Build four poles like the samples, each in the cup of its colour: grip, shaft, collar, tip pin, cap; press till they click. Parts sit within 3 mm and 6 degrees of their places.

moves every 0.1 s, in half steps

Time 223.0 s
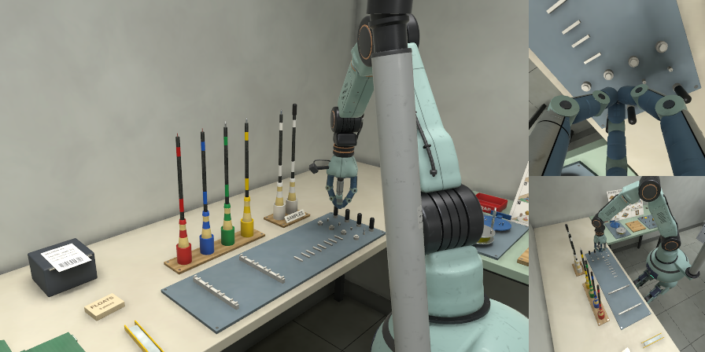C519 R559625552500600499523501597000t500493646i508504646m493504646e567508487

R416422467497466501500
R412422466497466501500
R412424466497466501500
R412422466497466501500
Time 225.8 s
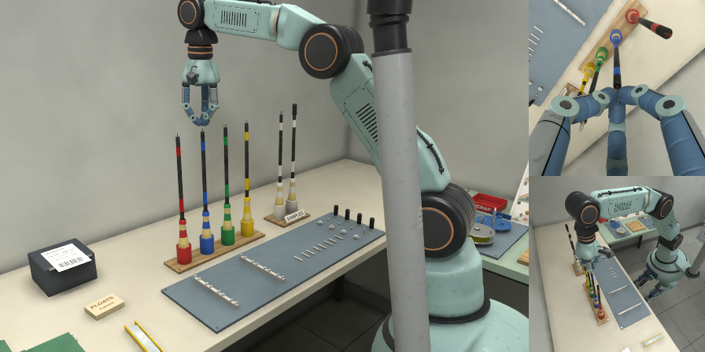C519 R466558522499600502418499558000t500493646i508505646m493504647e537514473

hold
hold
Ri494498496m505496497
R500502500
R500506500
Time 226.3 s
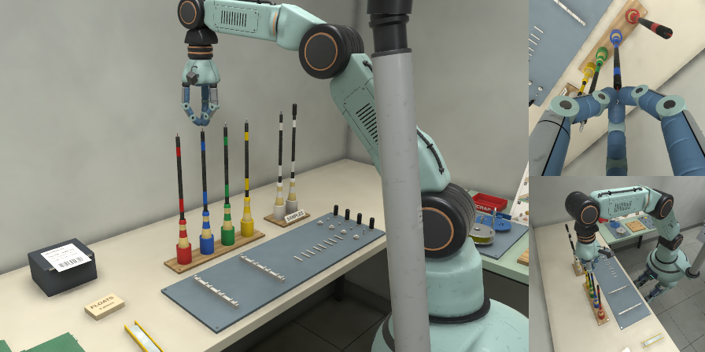C519 R466559522500600502418499558000t500493646i508505646m493504647e537514473

R500508500
R499508502
R499508502
Ri495496498m506498497
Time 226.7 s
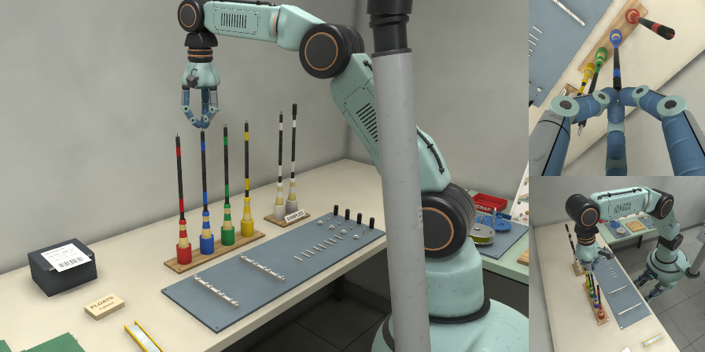C519 R466560522499600502418499558000t500493646i508505645m493503647e537514473

hold
hold
R500502500t500506497i493495496m507497496
R500506500t500507496i491495495m509495495
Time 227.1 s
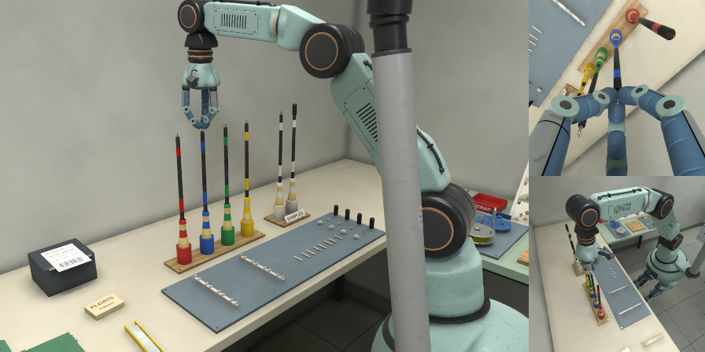C519 R466561522499600502418499558000t500493646i508505646m493504647e537513473

R500506500t500508496
R500506500i491495494
R500506500t500507496i490494494
R500508500m510496494
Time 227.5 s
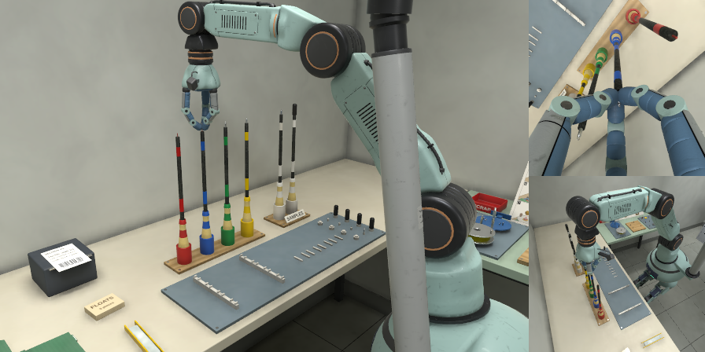C519 R466561522500600502418499558000t500494646i508505646m493503646e537513473

R500508500t500506497i491494495
R500508500
R500508500
R499508502m510498496
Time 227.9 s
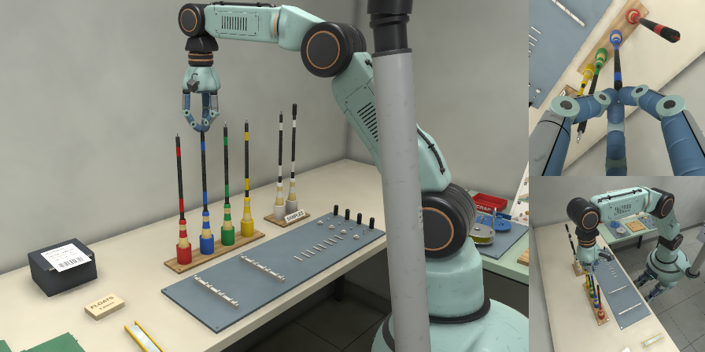C519 R466563522499600502418498558000t500494646i508505646m493503646e538513472

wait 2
R500504500
hold
Rt500504498i493496496m508498496
R500500500t500501499i497498499m503499499
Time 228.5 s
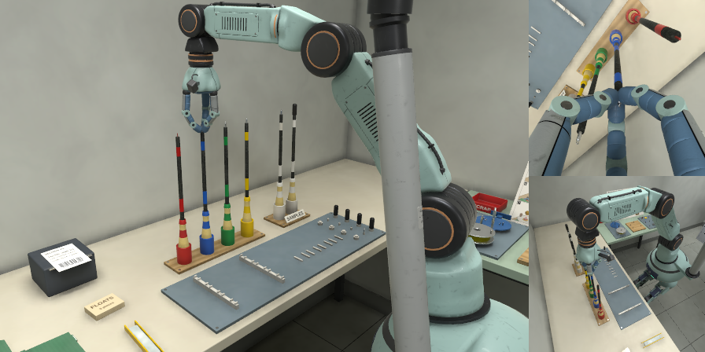C519 R466563522499600502418498558000t500494645i508505646m493503647e538513472

R500498500t500499500i501501500m499501500
R500498500t500497500i503501500m497502500
R500494500t500495500i504502500m496503500
R499480502t500491501i507503500m493504500
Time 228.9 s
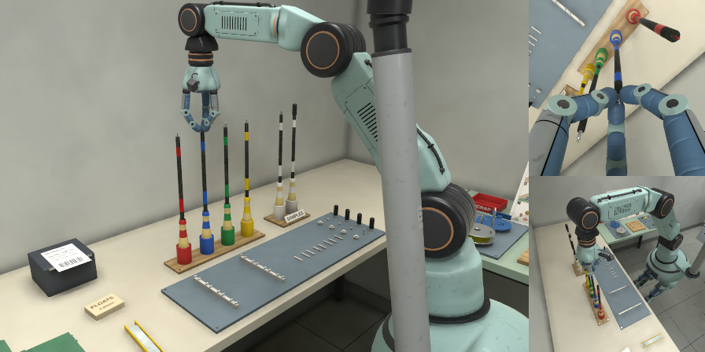C519 R466562522499600502418499558005t500491646i511506646m491505647e537513472

R500466500t500493501i504502500m495503500
R509466501500502500500i502501501m497502500
R523474501500508500500
R544490506497514501500i499500500
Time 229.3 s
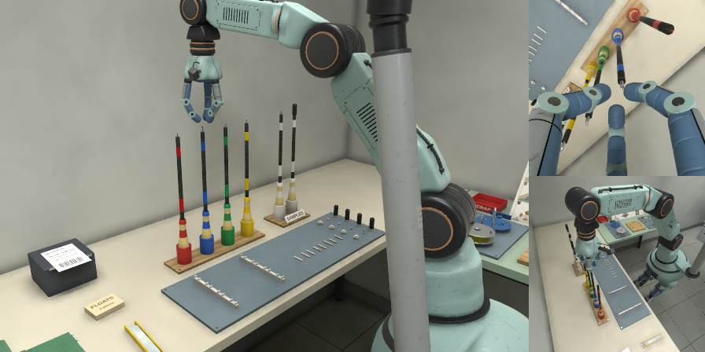C519 R468556522500600502420499560016t500484647i515508647m486508647e538513473

R565506511496522499500
R585528514496528499500
R594546518497532498500
R601556523497532498500
